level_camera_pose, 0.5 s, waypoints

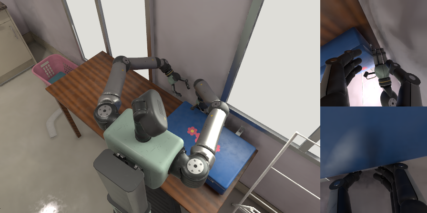R 303 1354 975, 21 97 10, -56 4 83, 26, tips 0 -34 145, 23 9 144, 0 9 147, -23 4 144. L 162 1267 1083, 62 65 -44, 78 -46 42, 58, tips 0 39 145, 23 -36 146, 0 -36 146, -23 -36 146. Base. Camera 1452, 0 80 60, 100 0 0
R576838494521597510444504583026t500500500i500500500m500500500r500500500 L540817521562565456578454542058t500500500i500500500m500500500r500500500 B500500500

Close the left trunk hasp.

R577834495526596515438504578025t500500499i500498501 L540817521562565456578454542059m500499500 B501500501
